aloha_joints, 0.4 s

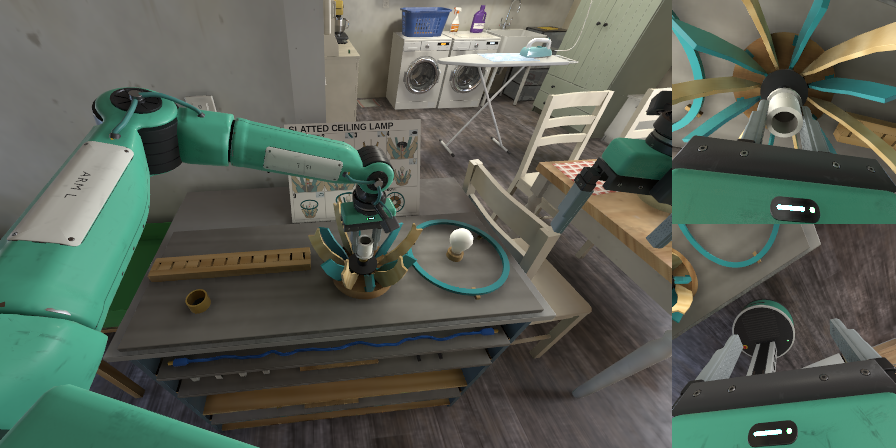R joints 122 56 -101 113 -68 98 -124, 499 -281 337, 0 0 -100, 0 -100 0, 110. L joints 101 23 -111 94 -80 73 92, 596 64 117, -1 0 -100, -41 91 0, 37. Torso joints 666. Base. Head 14 42. Camera 137 18 604, 72 18 -67, 24 -97 0
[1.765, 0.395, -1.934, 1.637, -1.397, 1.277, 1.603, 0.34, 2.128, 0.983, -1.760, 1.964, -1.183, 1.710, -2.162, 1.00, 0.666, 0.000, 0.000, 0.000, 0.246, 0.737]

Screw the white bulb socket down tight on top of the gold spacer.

[1.728, 0.410, -1.886, 1.639, -1.434, 1.312, 0.661, 0.29, 2.126, 0.983, -1.761, 1.965, -1.185, 1.708, -2.162, 1.00, 0.668, 0.000, 0.000, 0.000, 0.245, 0.737]
